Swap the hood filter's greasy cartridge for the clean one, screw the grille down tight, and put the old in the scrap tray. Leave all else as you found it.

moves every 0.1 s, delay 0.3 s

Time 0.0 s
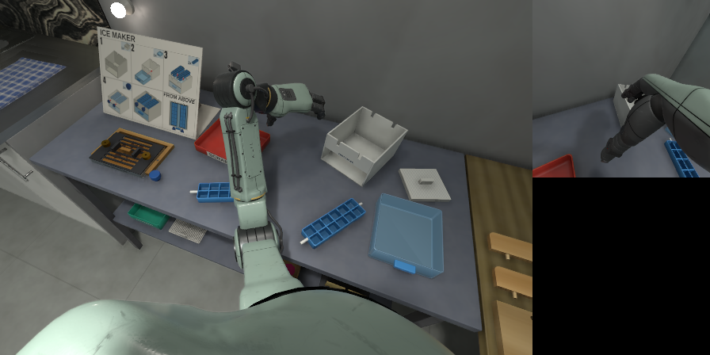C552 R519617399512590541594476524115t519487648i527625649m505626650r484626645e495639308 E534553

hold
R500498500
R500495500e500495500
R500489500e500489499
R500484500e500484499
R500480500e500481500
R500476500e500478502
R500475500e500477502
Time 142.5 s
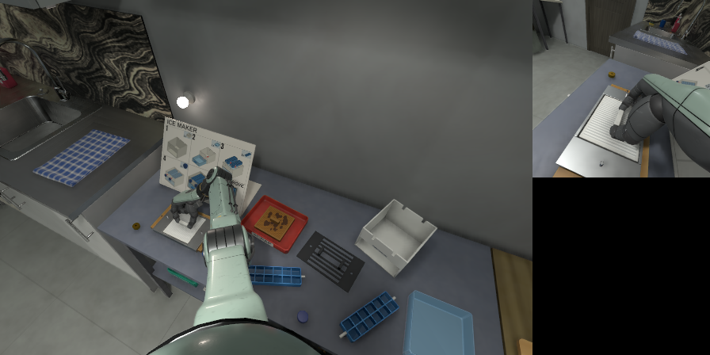C547 R421709386483593467409498542023t520528649i520585650m508554575r486551567e479630318 E482547

Rt500493500i500503500m500499510r500498509
Rt499495500m500500508r500499507
Rm500500505r500500505
Rt499499500m500500503r500500503
Rm500500502
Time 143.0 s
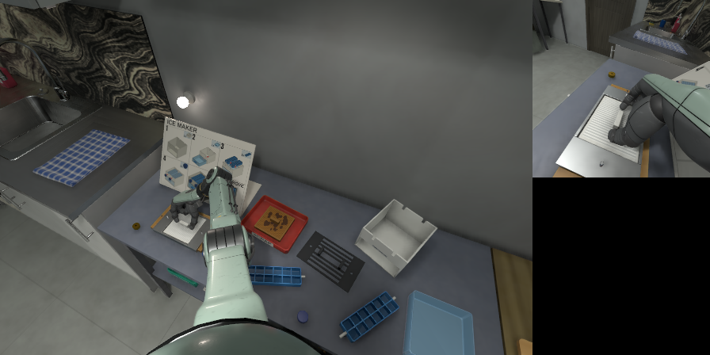C547 R421709386483593467409498542033t520520649i520591650m508552585r487548575e479630318 E482547

Rt499501500
hold
Rt499502500
R500497500
R500489499t500503500
R502482499501500500500t500499500i500503500
R509479497502500499500t501495500i500506500
R516480495503500498500t501491500i500509500
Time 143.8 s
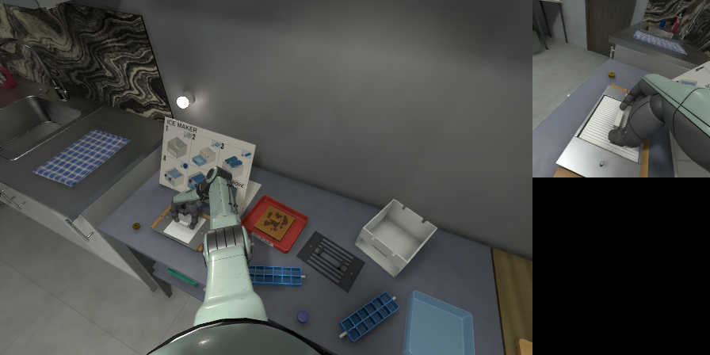C547 R421708386483593467409498542033t519519649i520591650m508552589r486548579e479631317 E482547

R525486492504501497500t500489500i500511500
R531492491505502496500t500488500i500511500
R537494489507502495500t500488500i500511500
R542495487508501495500t500488500i500511500
R547496486509501494500t500489500i500511500
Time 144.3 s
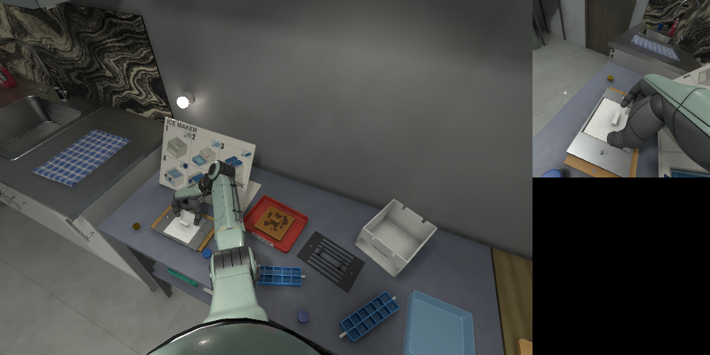C547 R428699385485595472410498543045t520513649i520600650m508552589r486548579e483641308 E482547

R549497486509502493500t500491500i500509499
R549498486509502493500
R548499486509502493500
R549500486509502493500
R549501486509502493500
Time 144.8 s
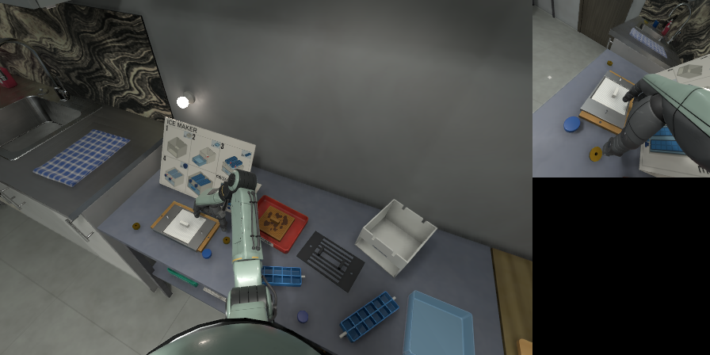C547 R452696379494599489412500547073t519494649i519619650m508552589r486548579e492654291 E482547

R549501487509502493500
R548501487509502493500
R549502486509502493500
R549503486509502493500
R548503487509502493500
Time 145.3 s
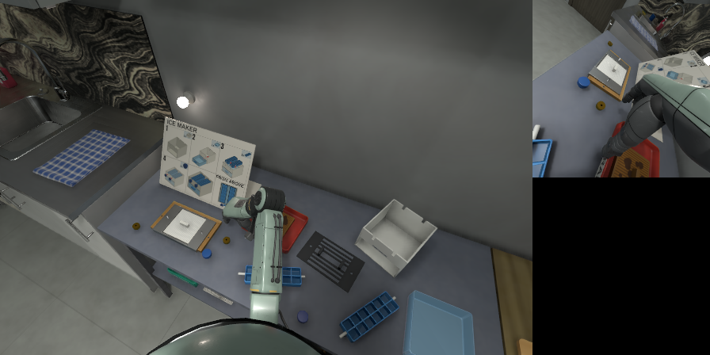C547 R479695372506600508414501551073t519492649i520615651m508552589r486548579e499661274 E482547

R548503487509502493500
R548504486510503493500
R549505486510503493500
R548505487509502493500
R548505487509502492500
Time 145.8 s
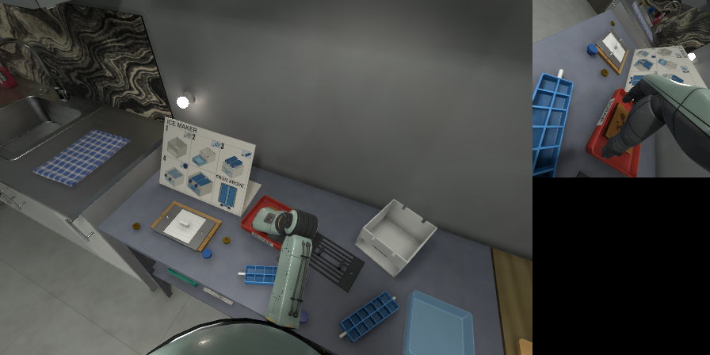C547 R507696365518595525416501555073t519492649i520615651m508552589r486548579e502665259 E482547

R548507487509503493500
R548508487510503493500
R546509487509503493500
R542510488508502493500
R534511491507502495500
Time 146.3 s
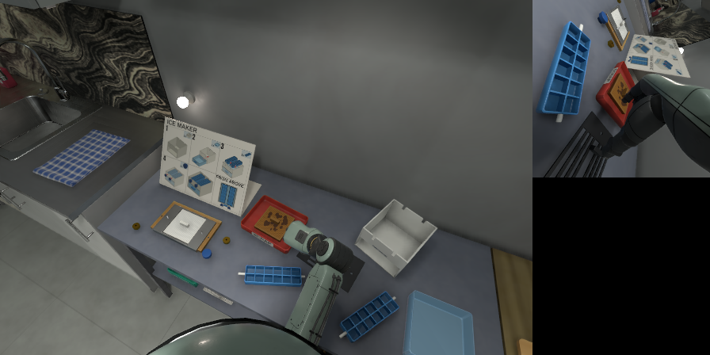C547 R534698358530586541419500559073t519492649i520615651m508552589r486548579e501666249 E482547

R524510494505502496500
R515508496
R508506498501501498500
R504504499
R501504499
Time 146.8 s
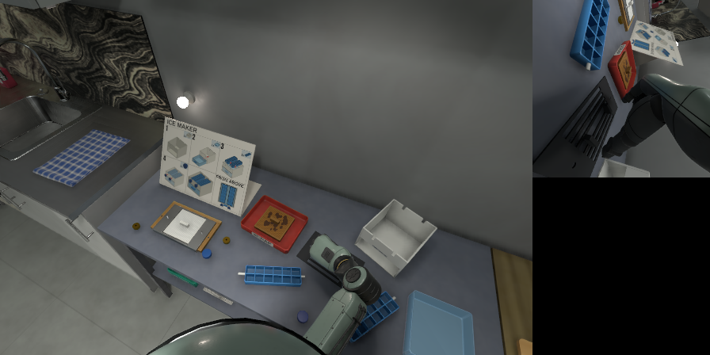C547 R554703354539576552421499561073t519492649i520615651m508552589r486548579e500666246 E482547

R500502500500500500500
hold
hold
R499506500
R499512499
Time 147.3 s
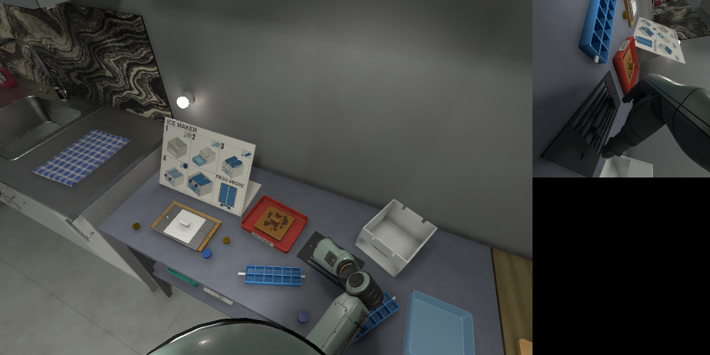C547 R558705353541574553422499562073t519492649i520615651m508552589r486548579e501666245 E482547

R499513499
R500512499t500501500
R500510500t500505500i500502499
R500508500t500504500i500502499
hold
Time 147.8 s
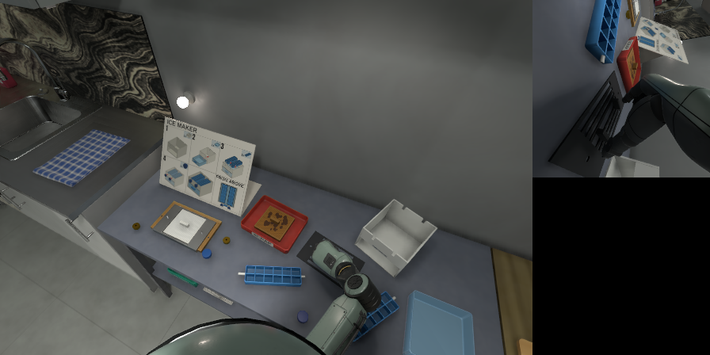C547 R557709353541574553422499562073t519492649i520615651m508552589r486548579e500666245 E482547

Ri500505499
Rt500504501i500502500m500500498r500500498
Rt500506501i500500499m500500496r500500497
Rt500506501i500496501r500500496
Rt500506501i500496501m500500496r500500497
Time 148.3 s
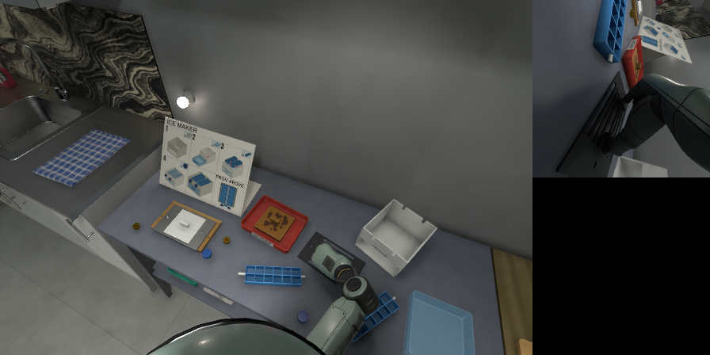C547 R557713352541574553422499562067t520497649i520612652m508552589r486548579e500666245 E482547

Rt500506500i500495501m500500496r500501497
Rt500507500i500493501r500501497
Rt500508500m500500497
Rt500509501i501493501r500501498
R500500500t500510501i501491501m500501498r500501498
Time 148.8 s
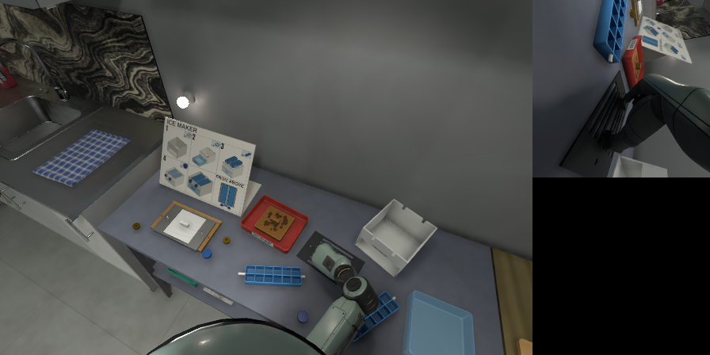C547 R557713352541574553422499562062t520502650i519613652m508553584r487549575e500666245 E482547

Rt500511501i501490501m500501498r500501498
Rt500512501i500490501r500501498
R500499500t500513500i500489501m500500498
R499490500t500514500i500487501m500500498r500500498
R496480501t501515500m500500498r500500498
R485474504500499500500t501516500i501486501m500500498
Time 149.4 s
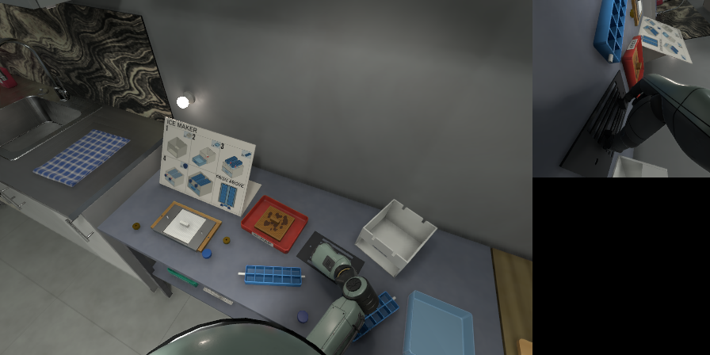C547 R557713352541574553422499562060t520503650i520610652m508554579r486551570e500666245 E482547

R471472506
R460475509500498500500
R453480511500497500500t500516500i500485501r500501499
R451485512500497500500
R450488512
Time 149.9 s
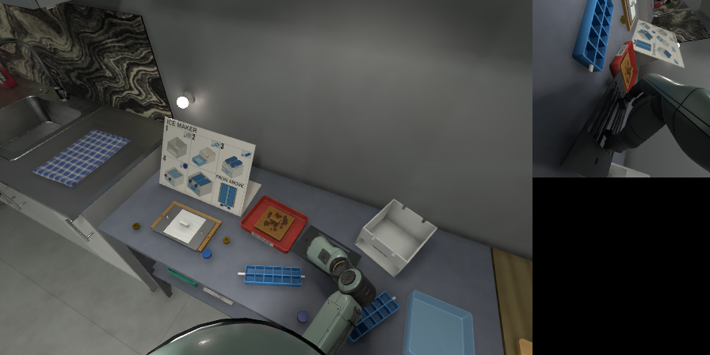C547 R552704354541574553421500561059t520504650i520610652m508554577r486551568e498666243 E482547

R449490512501497500500
R448491511501497501500
R448493512500497501500
R449494512500496501500
R449495513
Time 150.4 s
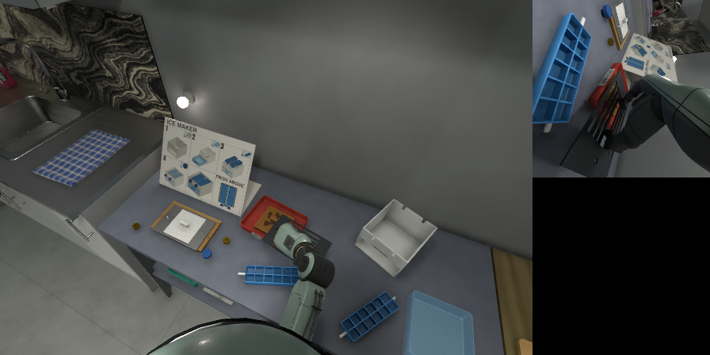C547 R523694360539574554418501558059t520504649i519610651m508554576r486552567e495666237 E482547

R448496513501497501500
R448497512501496500500
R448498511500496500500
R448499512500497501500
R448499513500497501500
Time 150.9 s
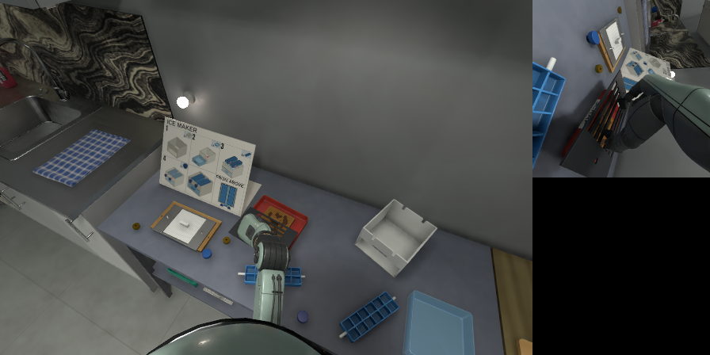C547 R494691367536574556416500554059t520504649i519610651m508554576r486552567e497666239 E482547

R448501513500497501500
R448502512500497501500
R449503512500497501500
R449503512501497501500
R449505512500496500500
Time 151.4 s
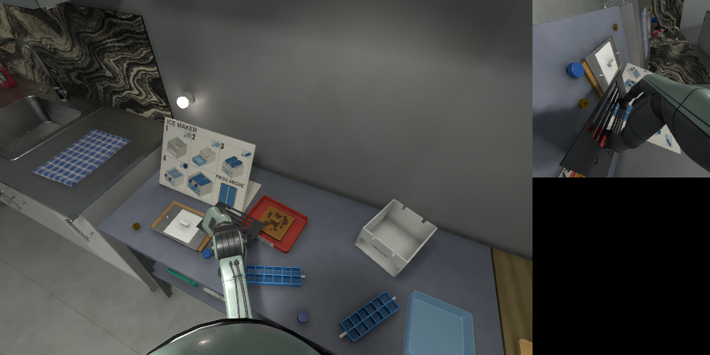C547 R465690374534574558413501550059t520504649i519610651m508554576r486552567e495666248 E482547

R449507512500496500500
R451510512500497501500
R456513510500498501500
R468513508500498501500
R480512505
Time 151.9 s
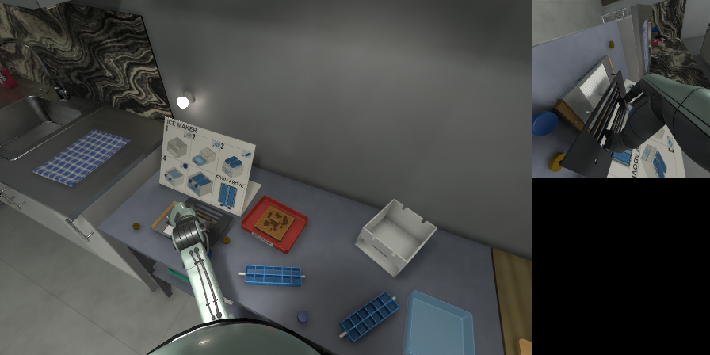C547 R436693380531574560411501545059t520504649i519610651m508554576r486552567e487664261 E482547

R490510502
R496508501
R499506501500499500500
R500503501
hold
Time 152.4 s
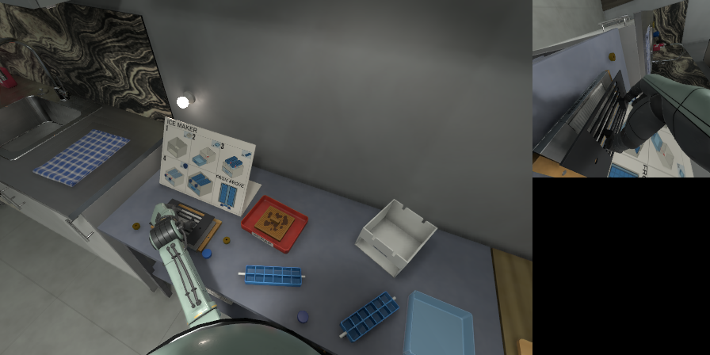C547 R420699384529574560410500543059t520504649i519610651m508554576r486552567e480661268 E482547

hold
hold
R501504500501500500500
R502508500
R502510500
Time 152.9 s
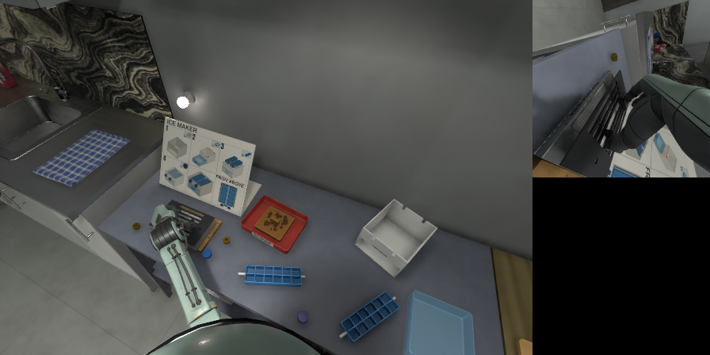C547 R419701384529574560410500543059t520504649i519610651m508554576r486552567e479661268 E482547

R501509500
R500509500
R499509500
R500508500
R500507500
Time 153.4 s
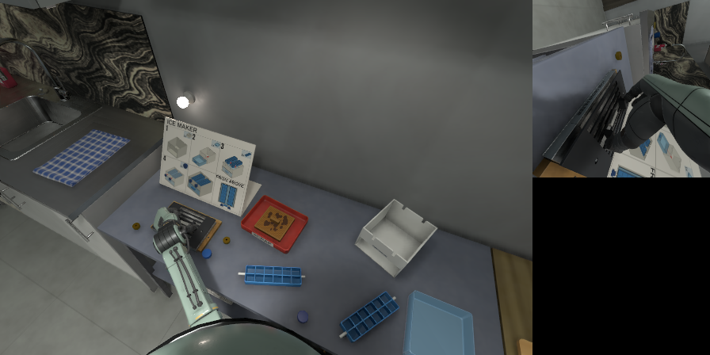C547 R420706384529574561410500543059t520504649i519610651m508554576r486552567e480662268 E482547

R500503500
R500500499
hold
hold
Rt500512501i501489501
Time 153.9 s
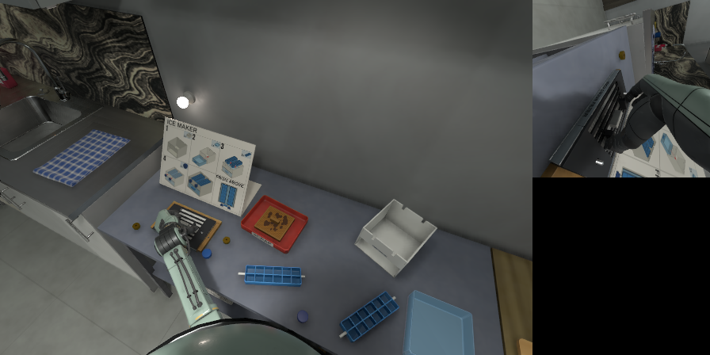C547 R420708384529574561410500543059t519504649i519610651m508554576r486552567e480661268 E482547

R501500500500501500500t500504500i500496500
Rt500499500i500501500
R500500500500500500500
Rt500499500
Ri500500501
Rt500497500i500503500
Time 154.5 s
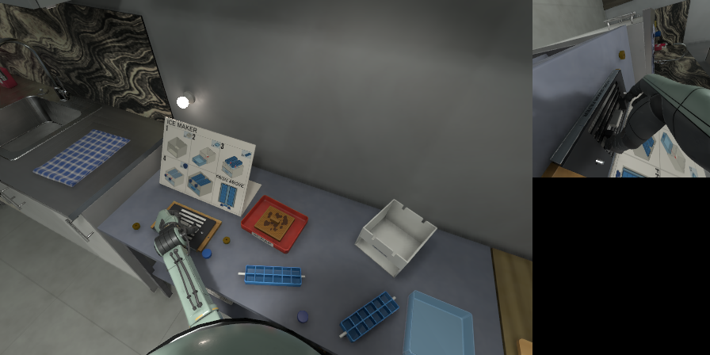C547 R420708384529574561410500543062t519502649i519612651m508554576r486552567e480662268 E482547

Rt500492500i500508498m500499504r500498503
Rt501491500i501509498m500500507r500497507
Rt501493500i501508498m500500507r500497508
Ri501508498m500500507r500498508
Rt500498500i500503499m499499506r500499506
Ri500499500m499499505r500500504
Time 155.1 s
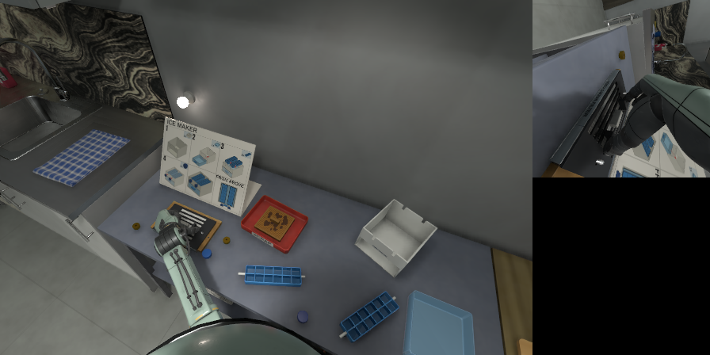C547 R420708384529574561410500543072t519494649i519617651m508553580r487550570e480662268 E482547

hold
Ri499500500
R500498500i500503499
R500490500i500503499
R500482500
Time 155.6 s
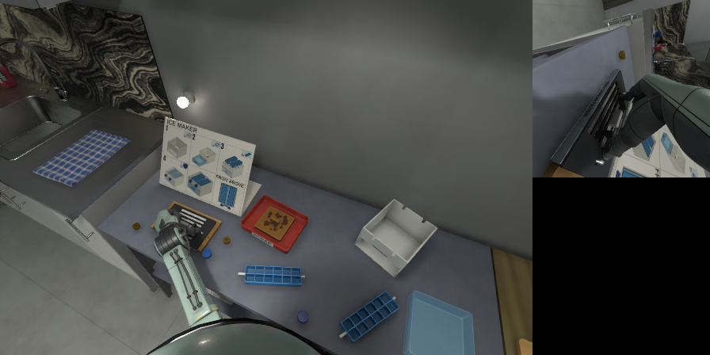C547 R420708384529574561410500543076t519491648i520619650m507552589r487548579e480662268 E482547

R500478500
R500480500
R500488500
hold
hold
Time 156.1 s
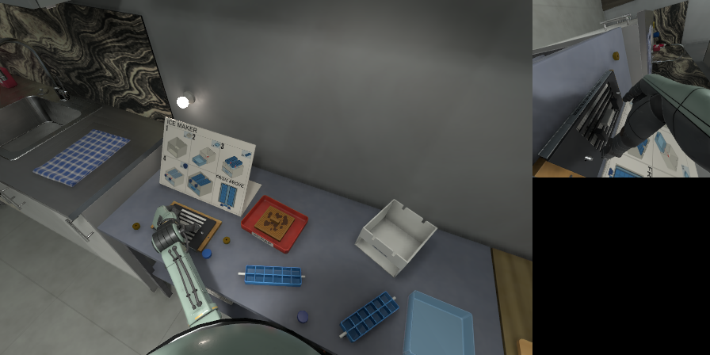C547 R420702384529574561410500543076t519491648i520618651m507552589r487548579e480662268 E482547

hold
Rm500500501
Rt500499500i503505499m500502514
Rt500498500i507506499m499518541
Rt500497499i508507499m499544555
Ri508504499m501568544
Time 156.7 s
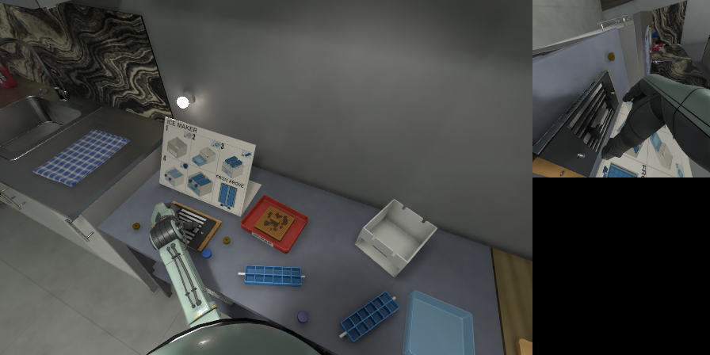C547 R420699384529574561410500543076t519491648i520618651m507552590r487548579e480661268 E482547

Rm502550521
Rm502531503
Rm501513499
hold
hold
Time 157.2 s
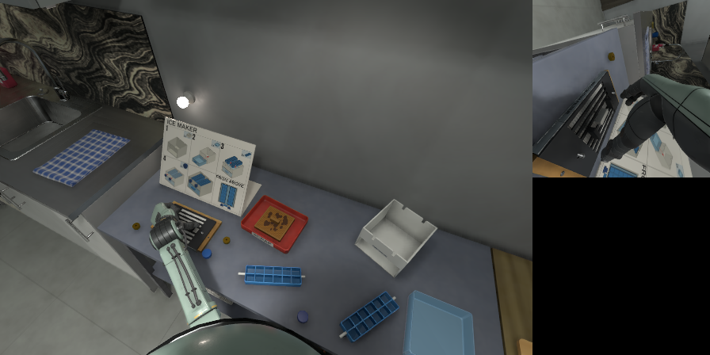C547 R420699384529574561410500543113t519487647i530622650m508616651r487548579e480661268 E482547

R497496500499500501500t500507501i500499500m500496500
R494493501498501502500t500511501i500496500m500492500
R488493501495503503500t500513501i500493499m500489500
R482494502493504505500t500512500i501495498m500489500
R479495502493504505500t500511500m500489500
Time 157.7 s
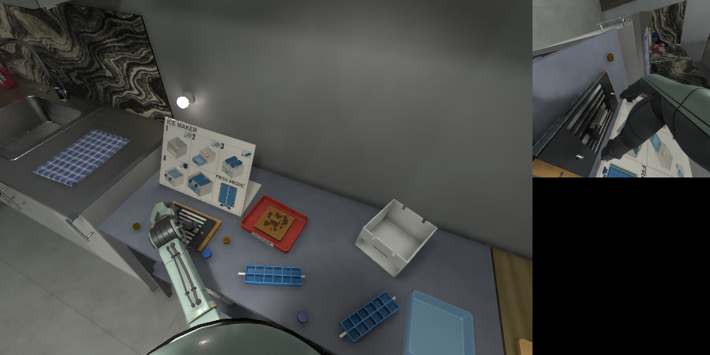C547 R419697384528575560410499543111t520491648i530619651m508623650r487548579e479661268 E482547

R479497502492504505500t500511500i500496499m500489500
R479498502492504506500t500511500i500493500m500489500
R479498502492504506500t500511500i500490500m500489500
R479499501492504506500t500511500i500489500m500489500
R478500501492504506500t500510500i500489500m500489500
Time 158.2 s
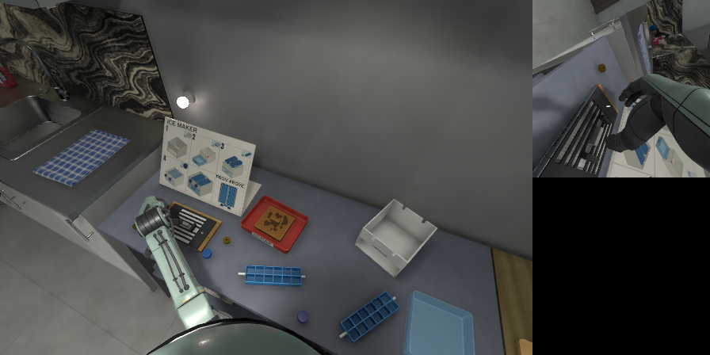C547 R409695385526584548414498550080t520510649i531610650m508606650r487548579e473658276 E482547

R478501502492504506500t500508500i500489500m500489500
R479501502492505506500t500507500i500489500m500490500
R480502502492505506500t500501500i500489500m500495500
R479502502493504507500t500502500i500495500m500497500
R479502502493504507500t500498500i500499500m499500500
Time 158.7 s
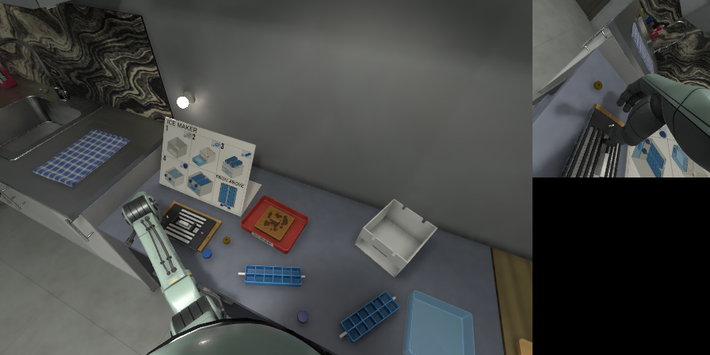C547 R396696385519593532418497558048t520524649i531593650m508589650r487548579e465652284 E482547

R479503502492504506500t500504499i500499499m500497499
R479504502492504506500t500501500i500499500m500499500
R479506502493504506500
R480507502493504506500t500507499i500497500m500497499r500500498
R482507501493504505500t500501500i500499500m500500501r500500501
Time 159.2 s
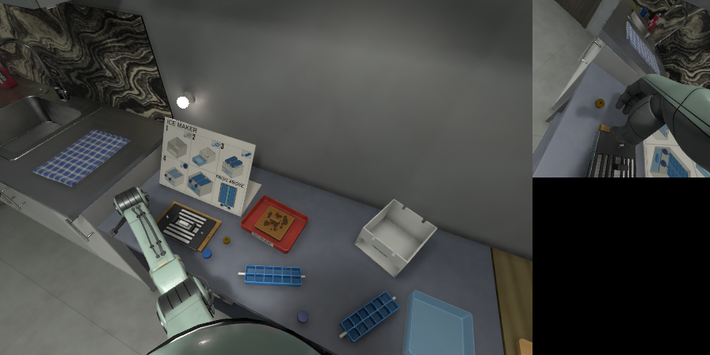C547 R384698385510598516424497565038t520527648i531585649m508584649r487548579e458645292 E482547

R486507501495503504500t500503500i500498500m500499500r500500501
R489507501496502504500t500497501i500500501m500502501
R493507501497501503500
R496505501499501502500
R498504500499501501500
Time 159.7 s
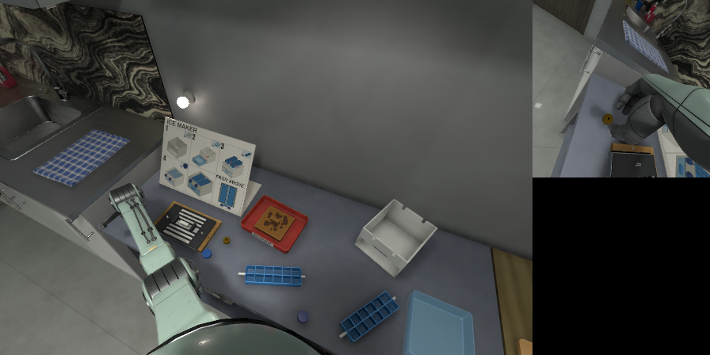C547 R374702385502600503429499570034t520530648i531583650m508583650r486548580e452636298 E482547

R499504500
hold
R500502500
hold
R500501500
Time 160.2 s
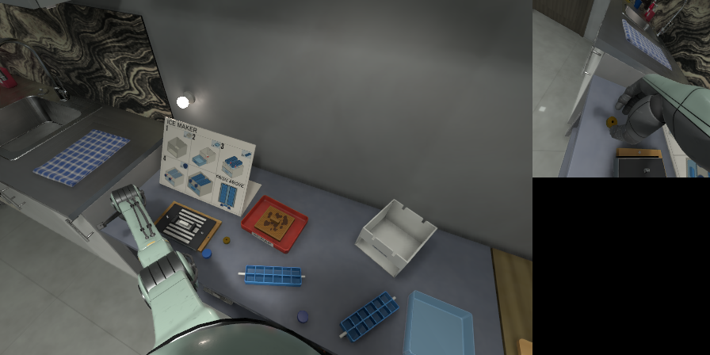C547 R372705385500600500430500571036t520529649i531584651m508584650r486548580e450633301 E482547

hold
hold
hold
R500506500
R500512501
R499514501
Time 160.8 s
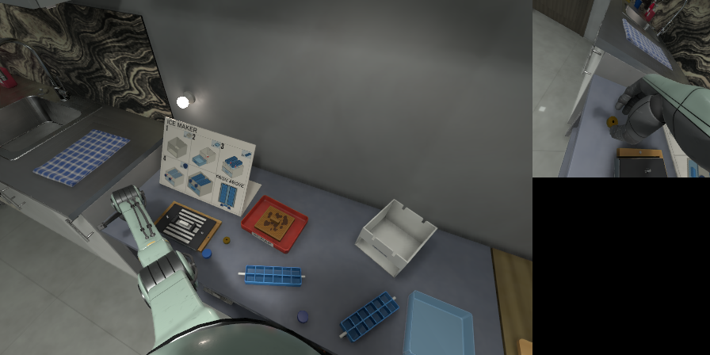C547 R372706385500600500430500571036t520529649i531584651m508584650r486548580e450633301 E482547

R500513500t500503500i500496500m500498500
R500511500t500502500i500497500m500499500
R500507500t500506499i500495499m500497499r500500499
R500503500t500502500i500498499m500498500r500500499
Rt500502499i500498499
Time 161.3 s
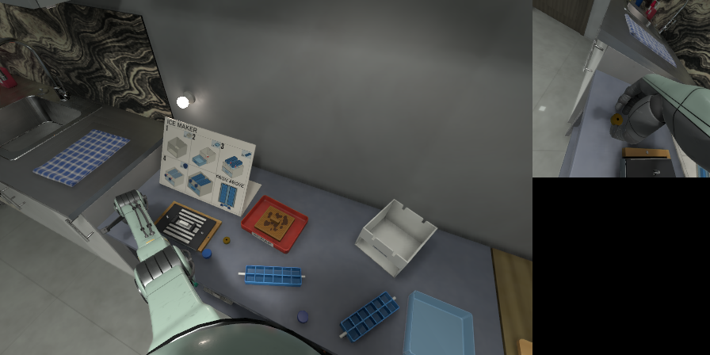C547 R372712385500600500430500571034t520530649i531582651m508583650r486548580e448630303 E482547

Rt500507498i500496499m500497499r500500498
Rt499500500i500500501m500499500r500500501
Rt500502501i500497501m500496500r500500501
Ri500497500
Rt500503500i500494499m500495500
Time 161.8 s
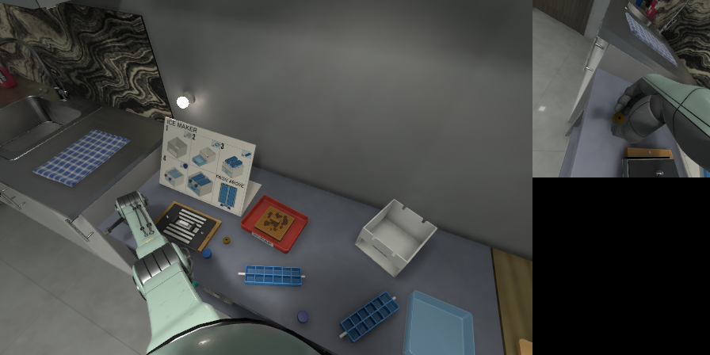C547 R372713386500600500430500571023t520536647i531577649m508579649r486548578e448629304 E482547

Rt500505500i500496500m500495500
Rt500503500i500499500m500499500
Rt501509498i499498499m500498499r500500498
Rt501514496i499495498m500495497r500500496
Rt501515495i499493498m500493497
Rt501515496i499491498m500492497r500500496
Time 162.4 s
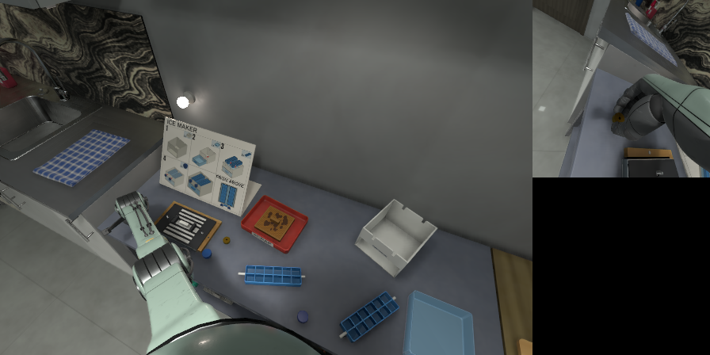C547 R372713386500600500430500571020t519536649i531573650m508575650r486548580e448629304 E482547

Rr500500497
Rr500500497
Rr500501497
R500499500
R501492500r500501497
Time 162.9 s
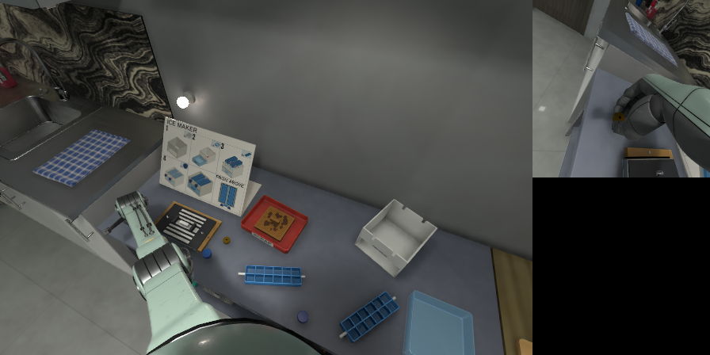C547 R372713386500600500430500571017t520538648i531573650m508576650r487549575e448629304 E482547

R503483501500499500500
R511476503500495500500r500501497
R521473506500489500500
R529478508500486500500
R533483510500484500500r500501499
